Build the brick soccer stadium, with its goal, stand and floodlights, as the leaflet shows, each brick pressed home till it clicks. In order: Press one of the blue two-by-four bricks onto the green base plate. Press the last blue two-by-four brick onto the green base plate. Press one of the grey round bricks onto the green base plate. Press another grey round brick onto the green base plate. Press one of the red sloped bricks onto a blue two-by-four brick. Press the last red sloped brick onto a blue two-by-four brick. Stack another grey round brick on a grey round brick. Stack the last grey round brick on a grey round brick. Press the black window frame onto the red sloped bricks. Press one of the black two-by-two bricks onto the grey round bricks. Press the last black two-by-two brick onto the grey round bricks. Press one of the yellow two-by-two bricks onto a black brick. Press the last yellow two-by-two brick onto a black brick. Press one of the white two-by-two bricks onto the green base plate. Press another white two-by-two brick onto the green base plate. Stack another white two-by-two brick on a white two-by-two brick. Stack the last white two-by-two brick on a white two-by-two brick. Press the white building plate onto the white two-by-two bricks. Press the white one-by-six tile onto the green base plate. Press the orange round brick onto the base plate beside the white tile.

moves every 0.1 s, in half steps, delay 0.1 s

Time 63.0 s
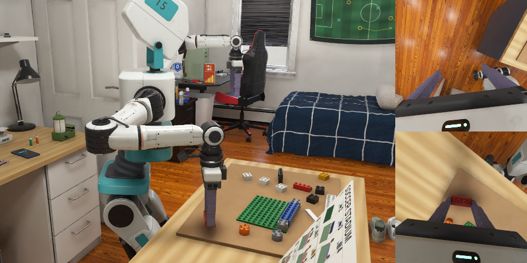C516 R510641503500600500494500600062e438573490 L548587736500600500510500401128e474525744

R553492519500442500500
R553492517501442498500
R553492517501444498500
R553492519500444500500
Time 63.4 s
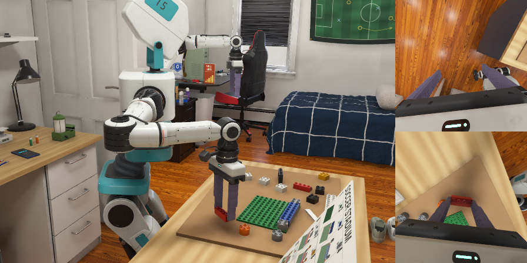C516 R523638507500600500447500585062e451570488 L548587736500600500510500401128e474525744

R553494519500444500500
R551494518501444498500
R551492516501442498500
R553492517500442500500
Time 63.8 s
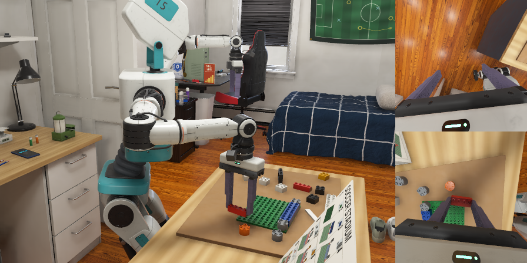C516 R533637511500600500420500560062e463569488 L548587736500600500510500401128e474525744

R553492519498444499500
R553492519499444497500
R553492517501442498500
R553494517500442500500e556488516 Le498500499
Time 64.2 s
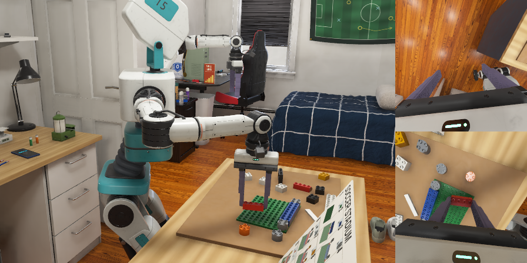C516 R546635515500600500401500515062e475567489 L548587736500600500510500401128e474525744

R553494519498444499500
R553490517499444497500
R551492518500442500500
R553492519500442500500
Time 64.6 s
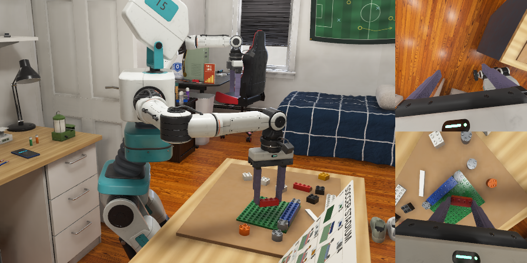C516 R558634519500600500404500472062e487565493 L548587736500600500510500401128e473525744

R553494519500444500500
R553496517501444498500
R553496517499442497500
R551502516499442497500
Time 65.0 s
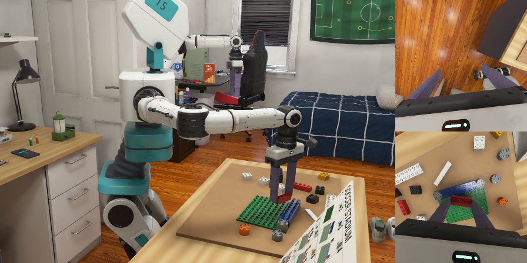C516 R569632523500600501425500434062e498564499 L548587736500600500510500401128e474525744

R545510516498448499500
R526516510500468500500
R509520503
R500516500
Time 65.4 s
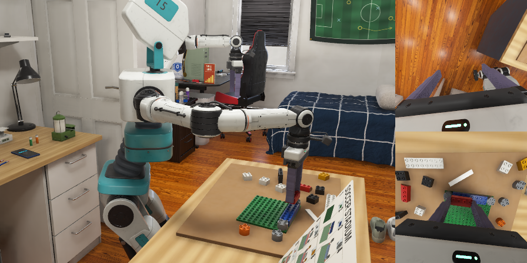C516 R578634527500600500453500412062e507564504 L548587736500600500510500401128e474525744

R500510500
hold
hold
hold
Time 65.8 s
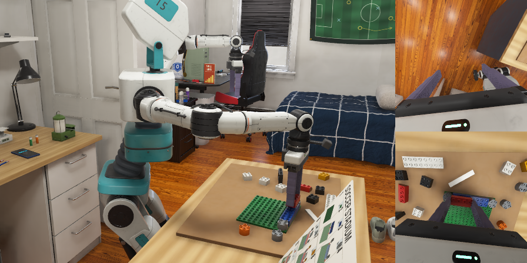C516 R578636527500600500453500412062e507565504 L548587736500600500510500401128e474525744

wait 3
R500506500500498500500
R500510500
R498510499
R498508499
R500508500
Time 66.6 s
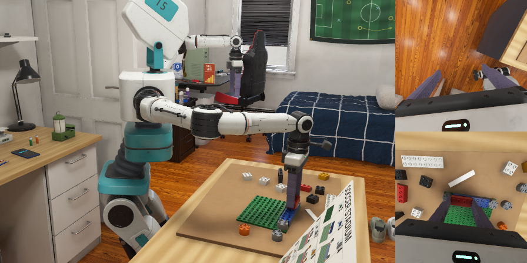C516 R578638527500600500454500411062e507566504 L548587736500600500510500401128e474525744

R500508500
R500508500
R500506500
hold
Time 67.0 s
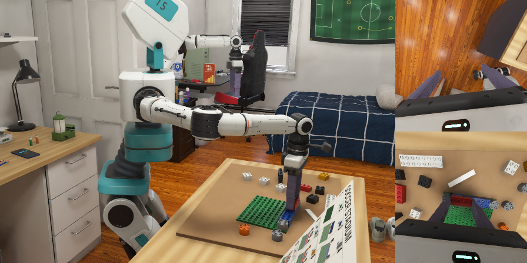C516 R578639527500600500453500411062e507566504 L548587736500600500510500401128e474525744

hold
R500512500
R500516500
R500520500
R500524500
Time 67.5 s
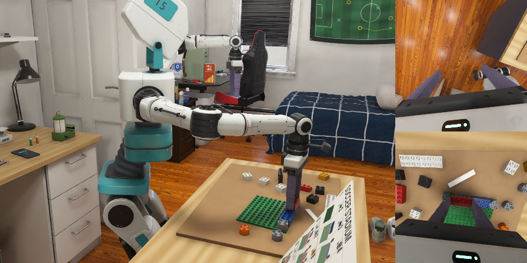C516 R578639527500600500453500412062e507566504 L548587736500600500510500401128e474525744

R500528500
R500530500
R500528500
hold
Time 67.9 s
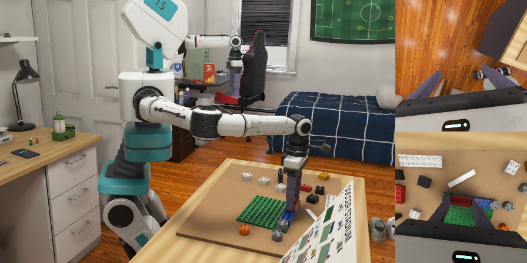C516 R578640527501600500453500412062e507567504 L548587736500600500510500401128e474525744

hold
R500512500
R500502500499500502512e499490502
R500500500
hold
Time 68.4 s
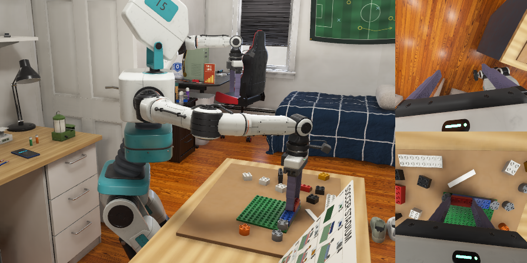C516 R578640527500600500453500411062e507566504 L548588736500600500510500401128e474525744

R500500500500500500500
hold
hold
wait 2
R500484500
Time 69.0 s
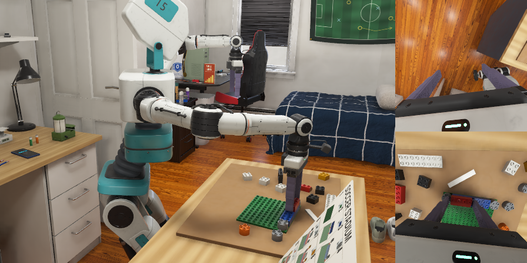C516 R578640527500600500453500411074e507566504 L548587736500600500510500401128e474525743

R500468500500504500497
R504464508500524500500
R507472515500546500500
R511480523500556500497
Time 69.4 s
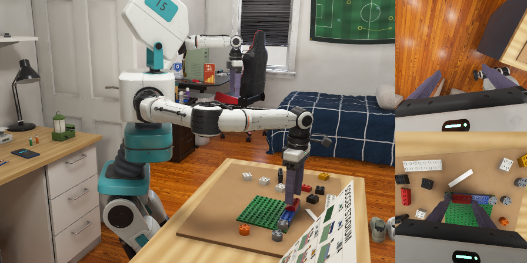C516 R579634528500600500443500418071e507564505 L548587736500600500510500401128e474525743

R511488527500558500495
R514494531500558500500
R514496531500558500497
R514498531500556500500
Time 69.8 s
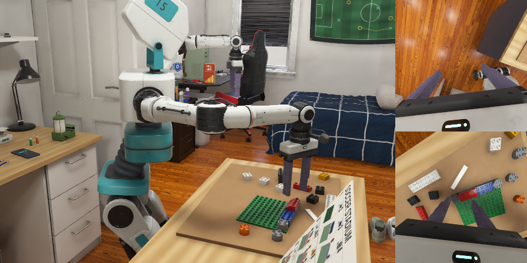C516 R581632534500600500413500450063e510563508 L548587736500600500510500401128e474525743

R514500531500556500497
R514502531500558500500
R514502531500558500500
R514500531501558498500
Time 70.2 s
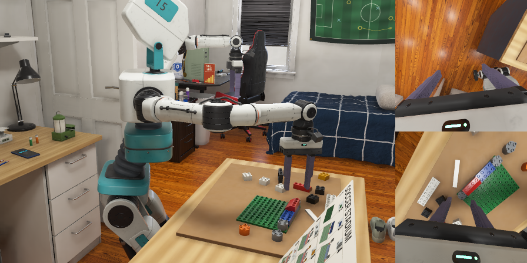C516 R585632540500600499400499491060e515563512 L548587736500600500510500401128e474525743

R514500533501558498500e517492519
R514502531500558500500
R514502531500556500497
R512504532500556500500
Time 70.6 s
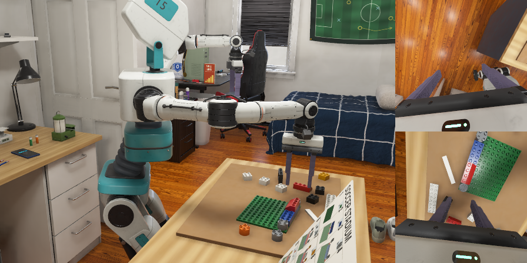C516 R587631546500600500404500530060e519562517 L548587736500600500510500401128e474525744

R514500531501558498500
R514500531501558498500
R514502531500558500500
R514502531500558500500
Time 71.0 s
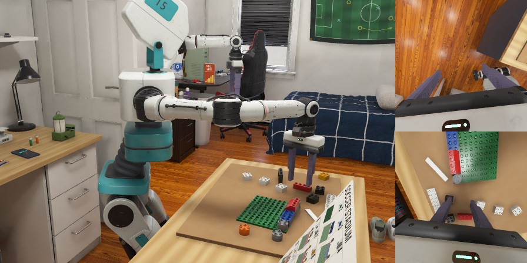C516 R591632554500600500430500571057e522562521 L548587736500600500510500401128e474525744

R514502531500556500500
R514502531500556500500
R514502531500558500500
R514502531501558498500
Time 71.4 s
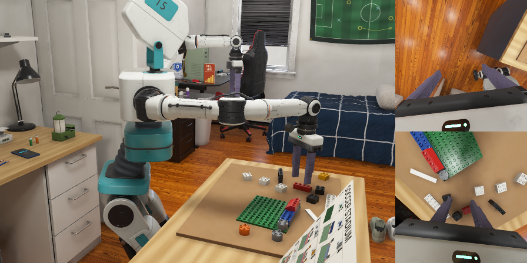C516 R594632561499600500466500594057e526562528 L548587736500600500510500401128e474525744

R514502533501556498500
R514502531500556500500
R514504531500558500500e514494533
R514506531500558500500
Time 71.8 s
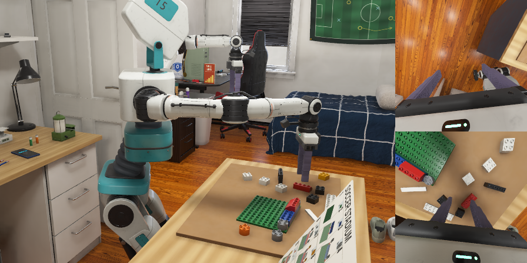C516 R597633568500600500509500600057e529562534 L548587736500600500510500401128e474525744

R514506531498558499500
R511510527500558500500
R511514523501552498500
R508520513501532498500
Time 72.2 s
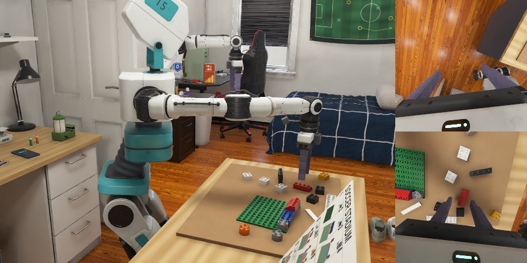C516 R600635574500600500550500586057e532562541 L548587736500600500510500401128e474525744

R502522505500512500500
R500516500
R500508500
R500504500
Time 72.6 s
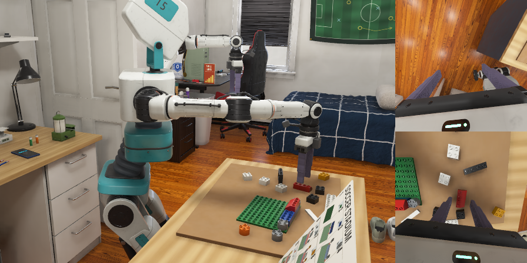C516 R600638575500600500559500581057e533564543 L548587736500600500510500401128e474525744

hold
hold
hold
R500510500500498500500
R502524501500496500491
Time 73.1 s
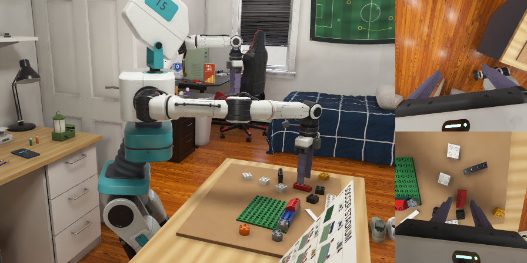C516 R600639575500600500558500581057e533565543 L548587736500600500510500401128e474525744

R502534501
R501536503
R499530502
R500518500
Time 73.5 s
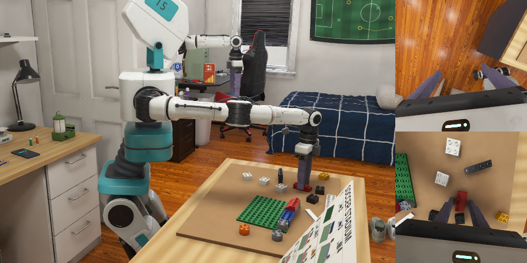C516 R600646575500600500557500582048e533568544 L548587736500600500510500401128e474525744

R500508500
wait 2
R500500500500500500460
R501500498500500500460
R501500498500500500460
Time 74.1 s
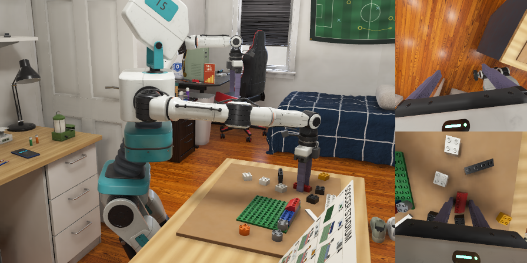C516 R601648575500600500557500582048e533569544 L548587736500600500510500401128e474525744

R500500500
R500500500500500500460
hold
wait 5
R500488500
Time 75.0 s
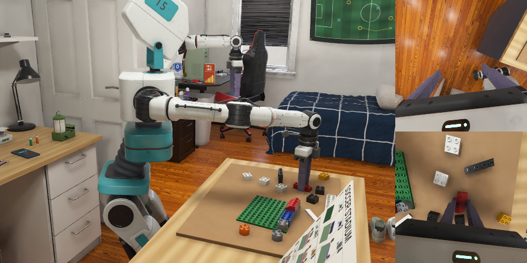C516 R601648575500600500557500582031e533569544 L548587736500600500510500401128e474525744

R497474497500496500500
R489460477500478500500
R478454454500456500500
R470462436500444500500
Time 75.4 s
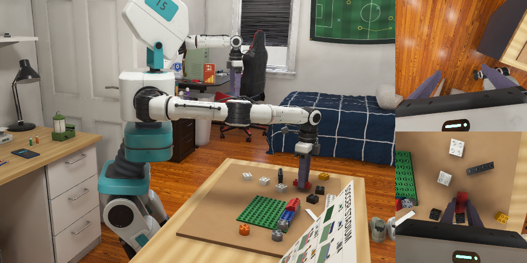C516 R600643573500600500551500586031e532566541 L548587736500600500510500401128e474525744

R465474426500442500500
R462480422499442502500
R462482422499442502500
R463484421499444502500
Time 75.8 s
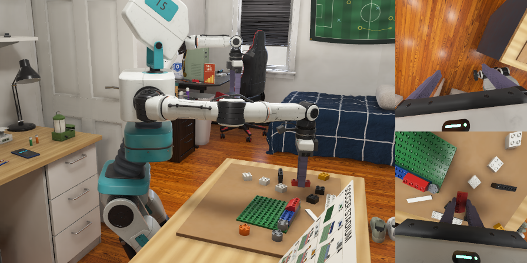C516 R592636558501600500510500599031e525563525 L548587736500600500510500401128e474525744

R463484421499444502500
R463482421499442502500
R462484422499442502500
R464484423502442501500
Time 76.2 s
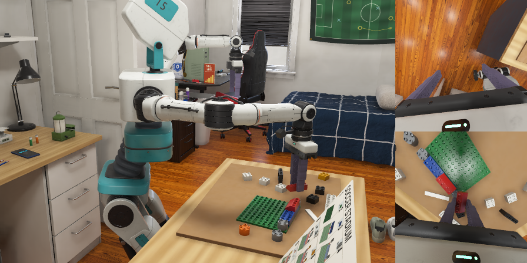C516 R584632541500600500467500595031e515562512 L548587736500600500510500401128e474525744

R463484421500442500500
R463486421499442502500
R464492423499444502500e456494469
R469506433499448502500
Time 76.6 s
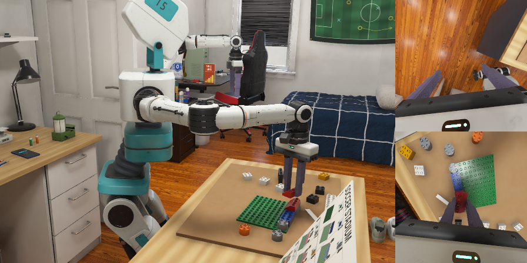C516 R576629523500600500430500572031e504562502 L548587736500600500510500401128e474525744

R476520449500456500500
R487526472500474500500
R496524492
R500516500
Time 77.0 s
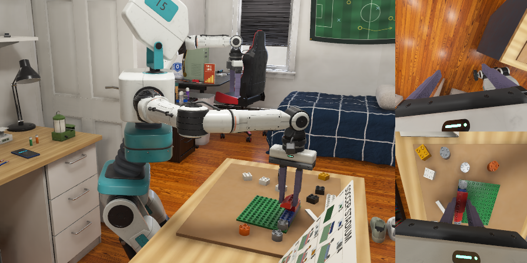C516 R571632512500600501412500547031e497563498 L548587736500600500510500401128e474525743

R500510500
hold
hold
hold
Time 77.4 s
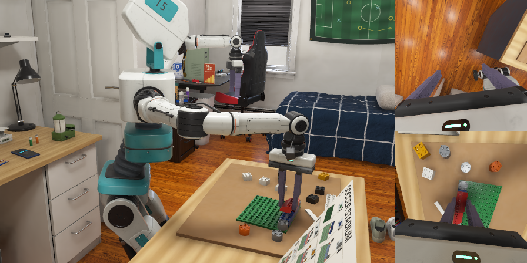C516 R571635512500600500412500547031e497564498 L548587736500600500510500401128e474525743

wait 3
R500508500500498500500
R501516498
R501518498
R500514500
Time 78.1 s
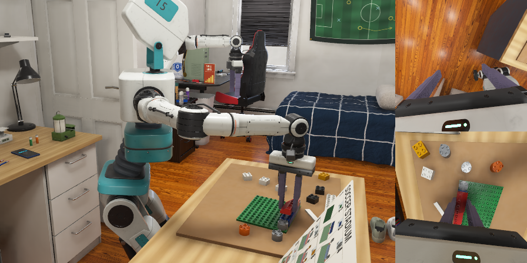C516 R571637512500600500411500546031e497564498 L548587736500600500510500401128e474525743

R499512502
R501510503
R501508503
R500506500
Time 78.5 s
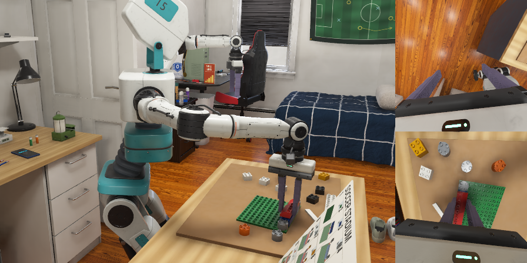C516 R571639512500600500411500546031e497565498 L548587736500600500510500401128e474525743

R500506500
R500508500
R500508500
R500506500
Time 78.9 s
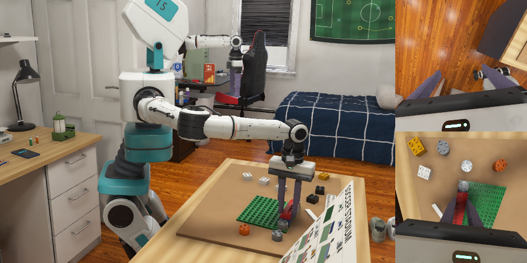C516 R571641513500600500411500546031e498565498 L548587736500600500510500401128e474525743

R500506500
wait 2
R500510500
R500514500
R500518500
R500524500
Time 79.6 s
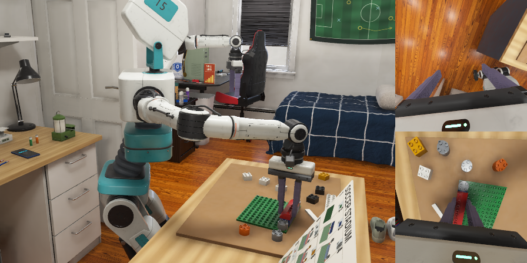C516 R571641513500600500411500546031e498566498 L548587736500600500510500401128e474525743

R500526500
R500526500
R500526500
hold
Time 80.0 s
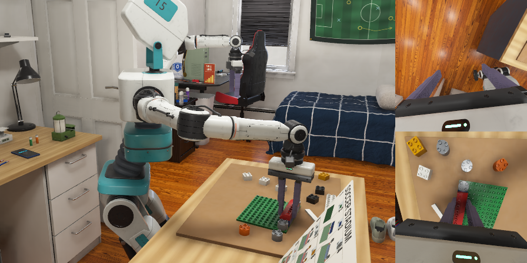C516 R571642513500600500411500546031e498566498 L548587736500600500510500401128e474525744

hold
R500512500
R500502500500500500511
R500500500
hold
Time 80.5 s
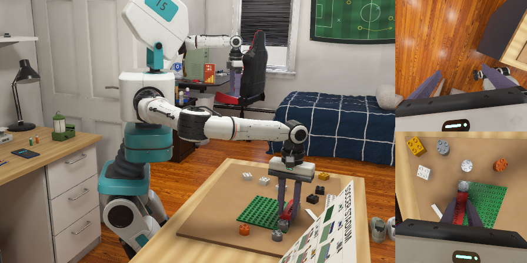C516 R571642513500600500411500546031e498566498 L548588736500600500510500401128e474525744

hold
hold
hold
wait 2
R500478500
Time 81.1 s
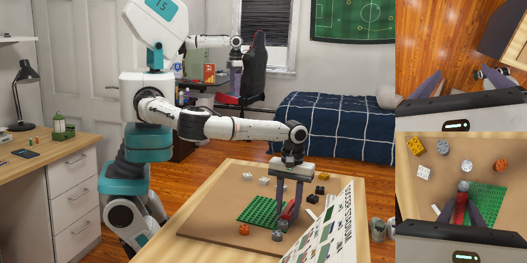C516 R571642513500600500411500546042e498566498 L548587736500600500510500401128e474525743

R499456497500498500511
R490452481500484500500
R478464460500468500516
R470482442500460500500
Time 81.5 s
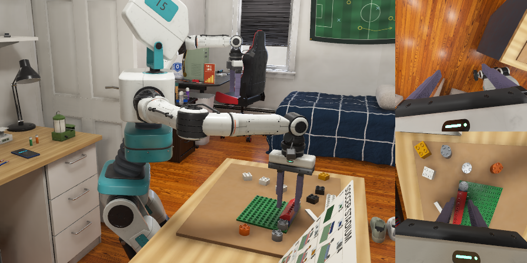C516 R570634511500600500409500542042e496564497 L548587736500600500510500401128e474525743

R463496431499458502500
R465504432499460502500
R467510439500464500500
R473516450500468500500
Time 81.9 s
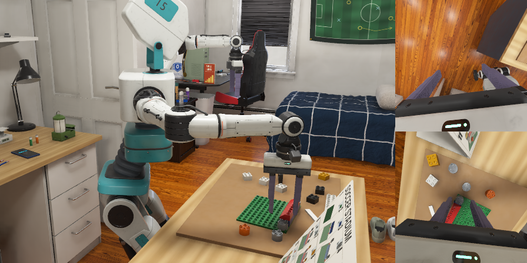C516 R563632497500600500401500512058e488565493 L548587736500600500510500401128e474525743

R479522463500474500500
R489524479499484502500
R496522492
R502516501
